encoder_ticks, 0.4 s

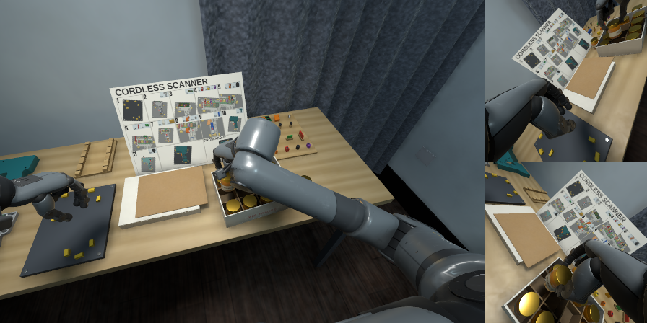R joints 25 36 -40 126 24 -85 38, 511 -64 135, -1 -2 -100, 92 38 -1, 20, tips 16 22 123, 26 71 125, 6 45 64, -14 43 56. L joints 31 114 -50 137 82 -27 18, 466 306 164, -2 1 -100, -87 50 2, 20, tips 16 -29 123, 25 -65 125, 6 -65 125, -13 -40 67. Torso joints 658. Base. Camera 128 -17 611, 65 -15 -74, -22 -97 0
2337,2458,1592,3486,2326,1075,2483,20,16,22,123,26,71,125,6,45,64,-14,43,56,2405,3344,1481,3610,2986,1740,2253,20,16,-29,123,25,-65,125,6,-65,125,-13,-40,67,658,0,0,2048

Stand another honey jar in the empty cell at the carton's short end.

2344,2444,1577,3472,2313,1079,2490,5,21,45,117,24,48,118,6,45,64,-13,42,57,2405,3344,1480,3610,2989,1741,2251,20,16,-28,123,25,-65,125,6,-65,125,-13,-40,67,658,0,0,2048
